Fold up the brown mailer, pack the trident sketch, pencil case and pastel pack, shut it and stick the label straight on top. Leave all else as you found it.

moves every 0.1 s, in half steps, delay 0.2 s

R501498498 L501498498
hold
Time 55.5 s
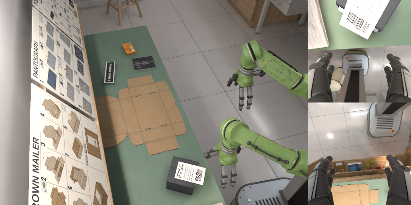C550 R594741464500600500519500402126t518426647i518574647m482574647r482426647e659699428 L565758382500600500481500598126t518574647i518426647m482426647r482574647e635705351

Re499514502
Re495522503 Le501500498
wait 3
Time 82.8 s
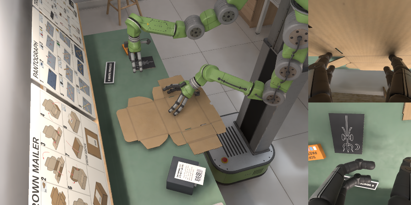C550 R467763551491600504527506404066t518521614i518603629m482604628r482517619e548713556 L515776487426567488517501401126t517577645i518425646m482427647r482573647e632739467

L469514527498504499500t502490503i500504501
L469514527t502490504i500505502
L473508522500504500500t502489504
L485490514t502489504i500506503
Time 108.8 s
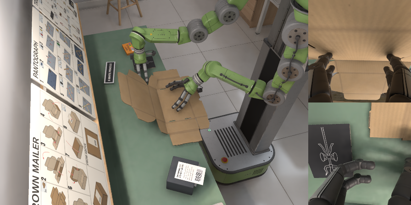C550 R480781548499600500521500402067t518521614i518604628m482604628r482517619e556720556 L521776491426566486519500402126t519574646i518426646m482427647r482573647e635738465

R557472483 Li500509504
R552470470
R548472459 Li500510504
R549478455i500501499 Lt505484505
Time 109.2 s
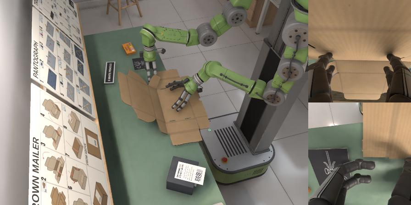C550 R492775545498600500520500402066t518521614i518603629m482604628r482517619e568725556 L521776491426566486519500402126t519574646i518426646m482427647r482573647e635738465

R541486449i500502498
R531498442i500503497
R515510442i500501499m500502498
R503524447500500497500m500503497 Li500511503
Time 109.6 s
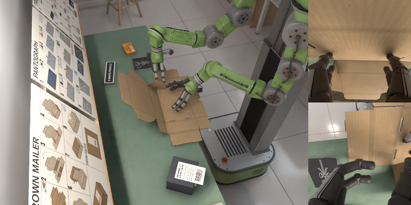C550 R502772534499600500520500402068t518521614i518605627m482602629r482517619e574727554 L521776492426566486519500402126t519573647i518426646m482427647r482573647e635738465

R491530455i500499501m500504497 Lt505485504
R484534463
R487526476m500501500 Li500511504
Rm500498502
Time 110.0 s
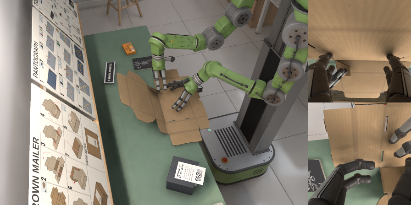C550 R501777526500600500520500402067t518521614i518604628m482606626r482517619e572727550 L521776492426566485519500402126t519574647i518426646m482427647r482573647e635738465

Rm500495505
R497502500 Li500512504
Rm500502497
Rm500504495 Lt504488503i500511503m500501500
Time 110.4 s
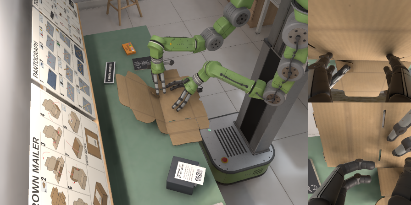C550 R501778524500600500520500402067t518521614i518604628m482603629r482517619e572727550 L521776492426566486519500402126t519574647i518426646m482427647r482573647e635738465

Rm500505495 L505518494t501490501i500510501m500507500r500494500
Rm500506494 L512490495t500487500i500514501m500512500r500489500
Rm500505495 L541464493m500511500r500490499
Rm500502498 L572444490t500491499i500513500m500511499r500490499
L588450486491510498500t500495500i500511500m500511500r500490500
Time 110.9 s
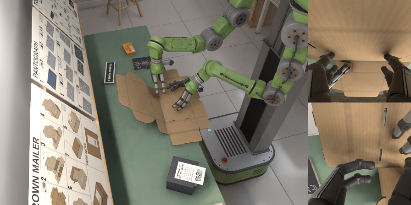C550 R500779524500600500520500402067t518521614i518604628m482607625r482517619e572727550 L524773491428568485520500402108t518562647i518438647m482438647r482562647e638738464

L578464485478526492500t500495500i500511500m500512500r500488500
R512492495504500501500 L559482487466538487500t500494500i500512500m500512500r500488500
R525486490512500502500 L540494490462546483500t500493500i500511500m500512500r500489500
R536482486514500502500 L533500492459550483500t500492500i500512500m500512500r500488500
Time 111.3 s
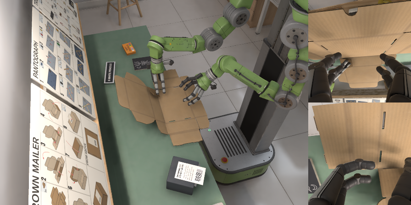C550 R501778524500600501520501402067t518521614i518604628m482608624r482517619e572727550 L540765488429569488504487401087t518555647i518451647m482453647r482549647e649736457

R540484484516500503500 L533502492460550485500t500491500i500511500m500505500r500489500
R541490483517500504500 L536502491460550485500t500491500i500505500m500505500r500495500
R542502481517500504500m500498502 L535502493459548483500t500491500i500504500m500504500r500496500
R542510478519500503500m500497503 L532500493459548483500t500491500
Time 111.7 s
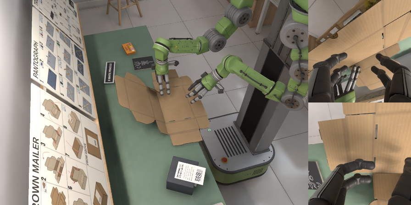C550 R508775521497599512520512403067t518521614i518604628m482608624r482517619e578728548 L547766487434574492468461414064t518544647i518464647m482462647r482537647e654734454

R539514478517500501500m500497503 L532500493459550483500t500491499i500516497m500515497r500484497
R529520485513500500500m500498502 L532502493459550483500t500499500i500501500m500501500r500499500
R515528495 L532502493459550483500t500499500
R504532501502500501500 L532502493459548483500i500493501
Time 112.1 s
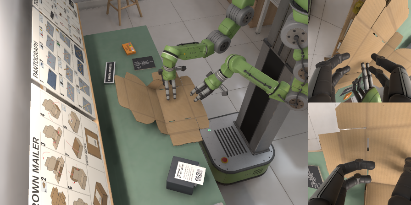C550 R515777517495597523520523405067t518521614i518604628m482604627r482517619e581728546 L553766485440579492437446445046t518534646i518473646m482472645r482528646e656732453

R505540507i500498502 L531500495459548483500
R506538505i500496504m500499500 L522502495471536488500
R506534502i500492508m500499501
Ri500488511m500496503
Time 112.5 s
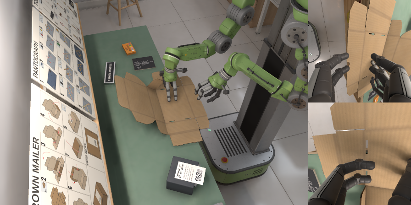C550 R515780518494598518519518404071t518521614i518608624m482608624r482517619e582730547 L560766484445583488419444483052t518534647i518466647m482466647r482534647e657731451

Ri500484514m500491508
Ri500485513m500488510
hold
hold
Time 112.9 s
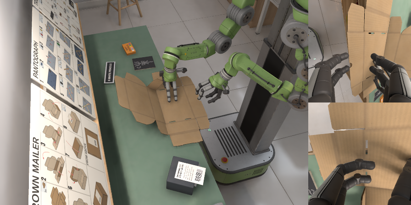C550 R515780517495599515520516403069t518521614i518605626m482605626r482517619e582730548 L560766484445583488419444484053t518534647i518466647m482466647r482534647e657731451

L496502499
hold
L496502499
hold
hold
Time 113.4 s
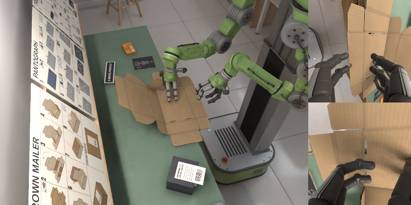C550 R515780517495599515520515403068t518521614i518605627m482605627r482517619e582730548 L559766484445583488419444484053t518534647i518466647m482466647r482534647e657731451

L497528500
L497558500498498499500
L493572499498496499500
L484562497500496500500
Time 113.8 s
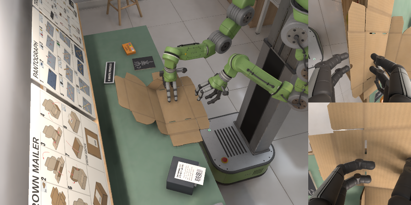C550 R516780517495599515520516403068t518521614i518605627m482605627r482517619e582730548 L559774484446583487419444484053t518534647i518466647m482466647r482534647e657731451

L470536492
L458506491503500497500
L458474491504500493500
L467452493503500487500
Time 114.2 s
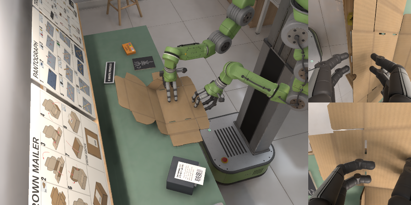C550 R516780517495599515520516403068t518521614i518605627m482605627r482517619e582730548 L553779482447584487418445482053t518534647i518466647m482466647r482534647e655733454

L467444493503500481500
L460444492505500478500
L447450491507500477500i500505500m500505500
L439462488505500475500i500507499m500506499
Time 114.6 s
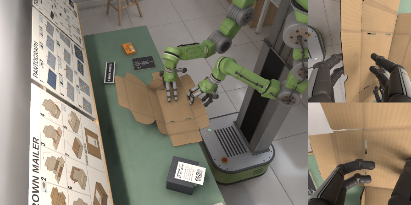C550 R516780517495599515520516403068t518521614i518605627m482605627r482517619e582730548 L548771481457589490413455481058t518534647i518461647m482461647r482534647e645735462

L432478487504498474500i500508499m500508499
L431492486505498473500i500509499m500509499
L435504487505500473500i500509499m500509499
L447510489505500475500i500509499m500509499
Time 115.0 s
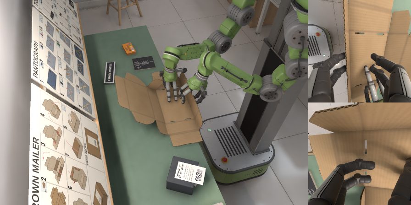C550 R516780517495599515520516403068t518521614i518605627m482605627r482517619e582730548 L537766479473596493406473479056t518534647i518462647m482462647r482534647e624733469

L467508493503500484500i500509499m500509499
L484502497m500509499
Li500507499
hold
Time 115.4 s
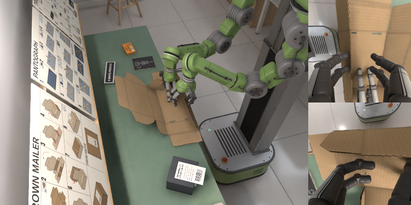C550 R515780517495599515520515403068t518521614i518605627m482605627r482517619e582730548 L531768478486599496403485479052t518534647i518466646m482466646r482534647e611731470

L500502500t500497500i500503500m500503500r500497500
L516506503500500500500t500495500i500500501m500501500r500495500
L536510507500500497500t500495500i500499500m500499500r500495500
L552514510t500495500r500495500
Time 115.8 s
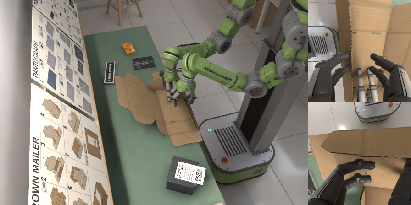C550 R515780517495599515520516403068t518521614i518605627m482605627r482517619e582730548 L532768478485599496403485479048t518531647i518468646m482467646r482532647e612731470

L553516511499500504500t500495500r500494500
L549518510497500513500t500495500r500495500
L548520509496500520500t500495500r500495500
L545520509494500526500t500495500r500495500
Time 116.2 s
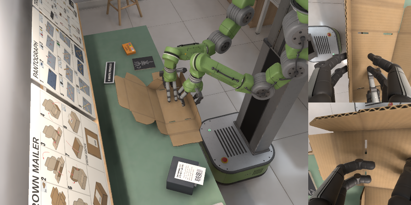C550 R515780517495599515520515403068t518521614i518605627m482605627r482517619e582730548 L543771480480598494404480479042t518524647i518466646m482466646r482525647e624733468

L540518508494500529500t500495500r500494500
L525512505497500519500t500495500r500495500
Lt500495500r500494500
Lt500495500r500494500
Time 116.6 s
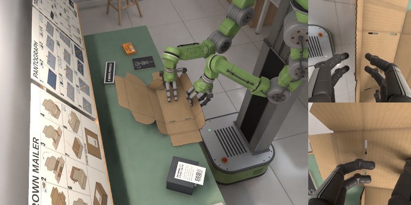C550 R516780517495599515520516403068t518521614i518605627m482605627r482517619e582730548 L549774482466594491409465480037t518518647i518466646m482466646r482519647e641735464

L497502500500500500500t500495500r500494500
Lt500495500r500494500
Lt500495500r500494500
Lt500495500r500494499
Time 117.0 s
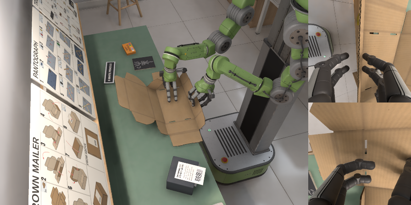C550 R515780517495599515520515403068t518521614i518605627m482605627r482517619e582730548 L549774482465593491409464480030t518512647i518466646m482466646r482513647e641735464

Lt500495500r500494499
Lt500495500r500495500
Lt500493496i500512498m500512498r500489495
Lt500483489i500531491m500531491r500474484
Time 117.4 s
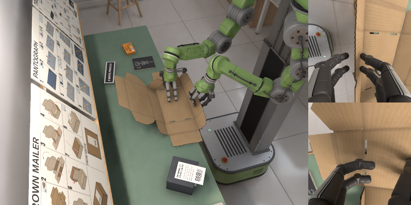C550 R515780517495599515520516403068t518521614i518605627m482605627r482517619e582730548 L549774482465593491409464480025t518506647i518466646m482466646r482507647e641735464

Lt500475481i500543480m500544480r500464470
Lt500480485i500534482m500535482r500470474
Lt500485489i500531484m500530484r500470474
L501502498500500494500t500486490i500530484
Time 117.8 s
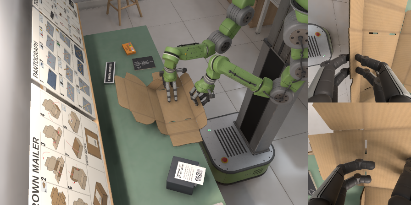C550 R515780516495599515520515403068t518521614i518605627m482605627r482517619e582730548 L549773482465593491409464480000t518495639i518483643m482483643r482497641e641735464

L493502496503500481500
L484500494506500468500
L478500495507500461500
L477500493508500460500
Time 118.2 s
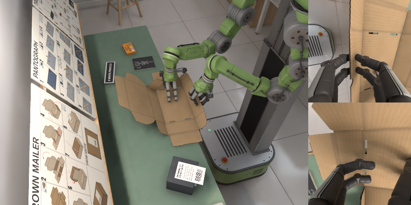C550 R516780517495599515520516403068t518521614i518605627m482605627r482517619e582730548 L547773481477597494405477479000t518495639i518483643m482483643r482497641e634735466

L477502493508500460500
L477504493510500461500
L478504495508500462500
L481504494508500462500
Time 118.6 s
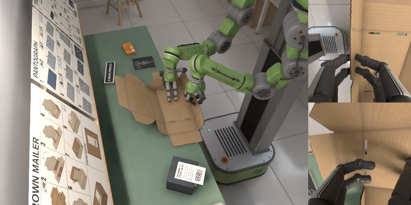C550 R516780517495599515520516403068t518521614i518605627m482605627r482517619e582730548 L544772481504600500403504478000t518495639i518483643m482483643r482496641e616731469

L483504496508500462500
L485502495507500467500
L491502498506500481500
L497500497504500493500
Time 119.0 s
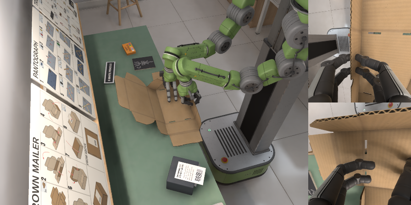C550 R515780516495599515520515403068t518521614i518605627m482605627r482517619e582730548 L542772480528596505406528479000t518495640i518483643m482483643r482496641e601721470

Lt500486491
L498500499500500500500
hold
hold
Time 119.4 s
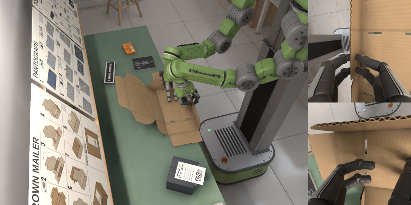C550 R515780517495599515520515403068t518521614i518605627m482605627r482517619e582730548 L542772480529596505407529479000t518495640i518483643m482483643r482496641e599719470

hold
R503498505520500501500
R502472507520498501500
R500462531i500499501m500500501
R505468562509498502500i500505495m500501500
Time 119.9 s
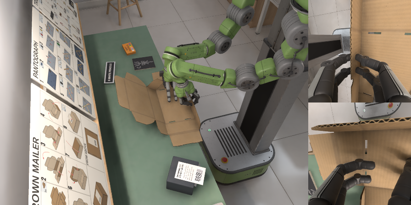C550 R516778517496598518521519404062t518521614i518599632m482599631r482517619e582729547 L541772480529596505407529479000t518495640i518483643m482483643r482496641e599719470

R514480591503496500500i500507494m500504497
R517490585501496498500i500503497 L506500502
R511496549
Rm500501499
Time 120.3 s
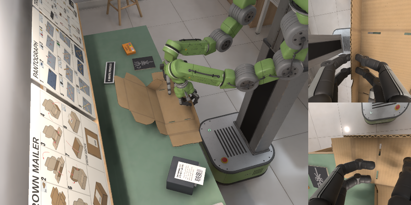C550 R517773530495598520523521405067t518521614i518604628m482602629r482517619e588729553 L541772480529596505407529479000t518495640i518483643m482483643r482496641e600719470

hold
R501500498500500500500 L501500498500500500500
hold
R503498503
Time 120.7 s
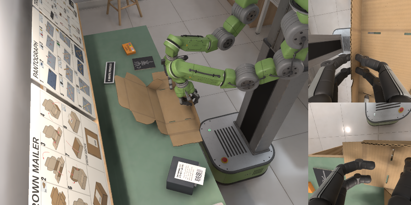C550 R517773534495598521523521405067t518521614i518604628m482604628r482517619e588729554 L541772480529596505407529479000t518495640i518483643m482483643r482496641e600719470

R495494527503496497500
R482490564505488494500
R474488589506484492500
R472488594508482491500
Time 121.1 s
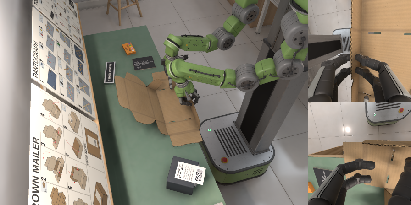C550 R517772537496598521526522406067t518521614i518604628m482604628r482517619e588728555 L541772480529596505407529479000t518496640i518483643m482483643r482496641e600719470

R476490590506480490500
R482492582506476487500
R496496563505472485500
R509502539504468483500 Lt500487492m500530484
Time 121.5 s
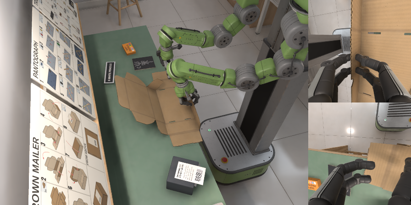C550 R511770558501597525542522412067t518521614i518604628m482604628r482517619e584726557 L541772480529596505407529479000t518495640i518483643m482483643r482496641e600719470

R524510518501468483500
R539514504497468482500
R549518489496472483500
R550520472495478485500
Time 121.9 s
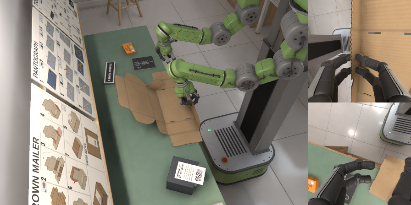C550 R515772564507596526563516424067t518521614i518604628m482604628r482517619e586724559 L541772480529596505407529479000t518496640i518483643m482483643r482496641e600719470

R534516460495494493500
R512510455496512505500
R491502461500524513500
R481496470500530516500
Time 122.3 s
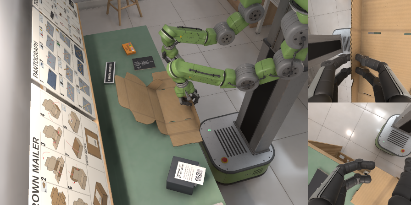C550 R522775557510597524568511428067t518521614i518604628m482604628r482517619e590725558 L541772480529596505407529479000t518496641i518483643m482483643r482496641e600719470

R478492473499534517500
R485492469499534520500m500500499
R491492458499534520500
R497492448497534519500m500500499
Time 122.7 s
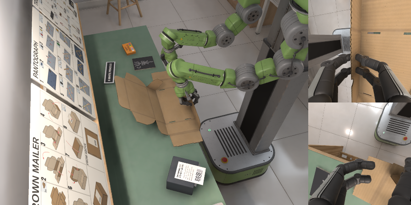C550 R517774550504597522549518415067t518521614i518604628m482603629r482517619e588727557 L541772480529596505407529478000t518495640i518483643m482483643r482496641e600719470

R504494440497532516500m500503497
R508496436497528513500m500504497
R514498438498518509500m500501500
R521500444498510506500i500504497m500501499
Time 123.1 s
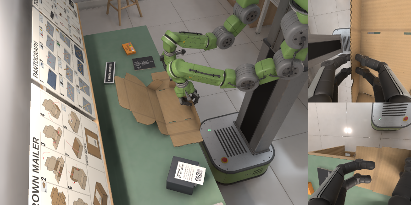C550 R517773541497598521529521407065t518521614i518602629m482602629r482517619e588729555 L541772480529596505407529478000t518495640i518483643m482483643r482496641e600719470

R531500458m500500501
R538498474i500504496
R516490482
R477482478m500499501
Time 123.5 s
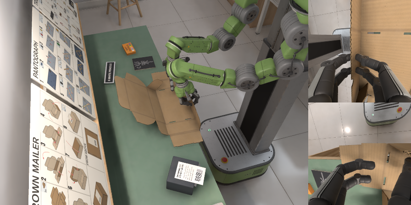C550 R521773530495598521521521405068t518521614i518604627m482604627r482517619e591730554 L541772480529596505407529478000t518495640i518483643m482483643r482496641e600719470

R459460481494500498500i500504496
R465440491487500497500i500505495
R482444500487500497500i500504496
R496470502i500499501e492478501
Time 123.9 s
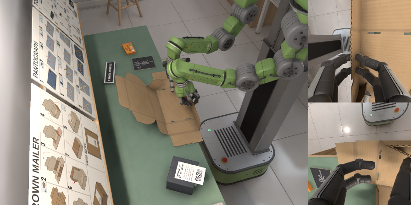C550 R518768526496598518522518404068t518521614i518605627m482604628r482517619e585726551 L541772480529596505407529479000t518495641i518483643m482483643r482496641e600719470

R503494503i500497503e502488501
Ri500497503
Ri500498502
hold
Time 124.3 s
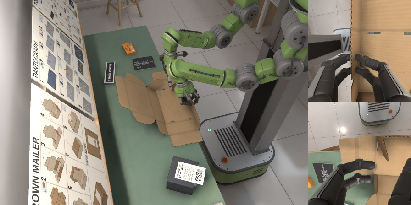C550 R516762527497599514522514403068t518521614i518605627m482604628r482517619e584723551 L541772480529596505407529479000t518496641i518483643m482483643r482496641e600719470

hold
R503498500
R506496500
R506496500
hold
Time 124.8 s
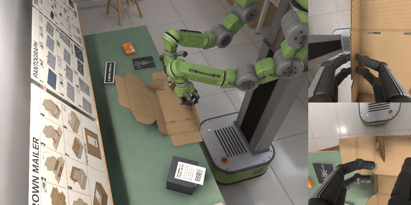C550 R517762526497599514522514403067t518521614i518604628m482604628r482517619e584723551 L541772480529596505407529479000t518495641i518483643m482483643r482496641e600719470

R503498500
hold
Rt500498503i500494505m500494505r500496504
R500488497497500500500t500471527i500464519m500464519r500457528
R497472492494500500500t500453532i500460518m500460518r500457527
R493460486493500499500i500469510m500469510r500466516
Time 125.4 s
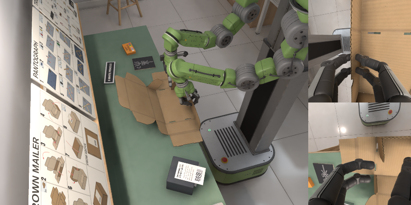C550 R517761526497599513522513403063t518514624i518593637m482593636r482507630e584723551 L541772480529596505407529479000t518495641i518483643m482483643r482496641e600719470

R493458484491500498500t500449507i500483502m500483502
R487464478491500498500i500488500m500487500
R481476473491500498500t500480498i500488500m500487500
R476488469491500498500t500502499i500488500m500487500
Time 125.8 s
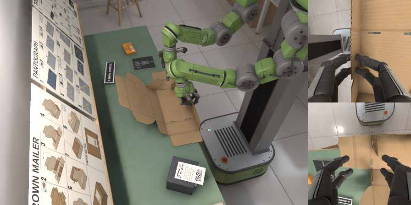C550 R514753522498600507522507403093t518447647i518556647m482556646r482474646e581718550 L541772480529596505407529479000t518496641i518483643m482483643r482496641e600719470

R475500468491500498500t500512500i500488500m500487500
R475512468493500499500t500515500i500488500m500487500
R477522472494500500500t500511500i500488500m500488500
R484532481t500511500i500488500m500488500
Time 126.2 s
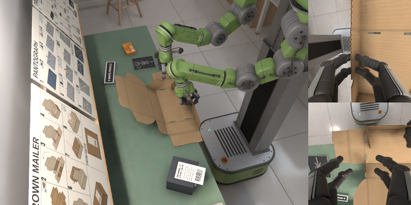C550 R509754516500600502522502403069t518458647i518543647m482542646r482473646e574718547 L541772480529596505407529479000t518495641i518483643m482483643r482496641e600719470

R494544492497500500500t500512500i500488500m500488500
R500550497t500503500i500496500m500496500r500504500
R503552500t500510498i500485497m500486497r500515497
R503538500t500503500i500496500m500497500r500499500
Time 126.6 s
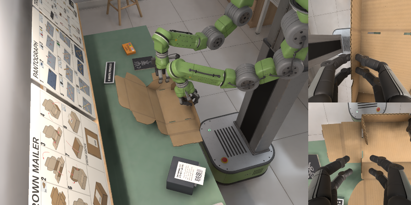C550 R507762513501600501522501402044t518471647i518531647m482529646r482474646e573723546 L541772480529596505407529479000t518495641i518483643m482483643r482496641e600719470

R503518500t500508498i500490498m500490498r500506498
R502502501t500498500i500503501m500503501r500492501
Rt500498501i500503501r500494501
hold
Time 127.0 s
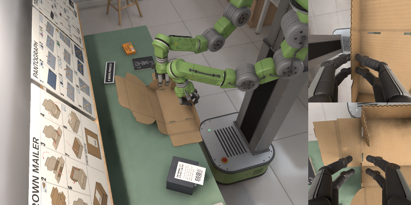C550 R507768514500600500522500403032t518476646i518524646m482523645r482478645e574725546 L541772480529596505407529479000t518495641i518483643m482483643r482496641e600719470

hold
Rm500495501r500505501
Rm500488496r500511497
Rm500488497r500512497
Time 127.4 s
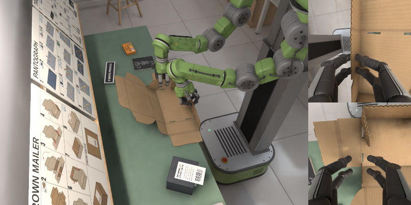C550 R507767514500600500522500403037t518474647i518526647m482523647r482476647e574725546 L541772480529596505407529479000t518495641i518483643m482483643r482496641e600719470

Rm500488496r500512497
Rm500489496r500509498
Rm500489496r500509498
Rm500490496r500509497
